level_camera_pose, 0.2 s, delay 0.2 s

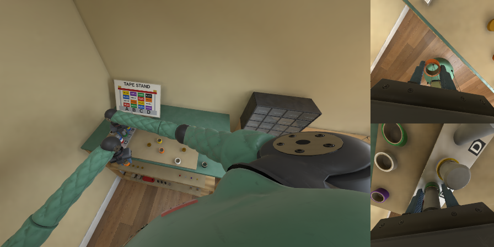R -469 792 559, 1 100 0, 87 -1 50, 46. L -362 746 311, 0 100 0, 95 0 30, 37. Base. Camera 1659, 1 76 64, 100 -1 0
R383698390501600500587499550046 L410687328500600500595500530037 B500500500

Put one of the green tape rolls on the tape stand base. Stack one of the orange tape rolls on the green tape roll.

R383690390501600500587499550046 L410687328500600500595500530029
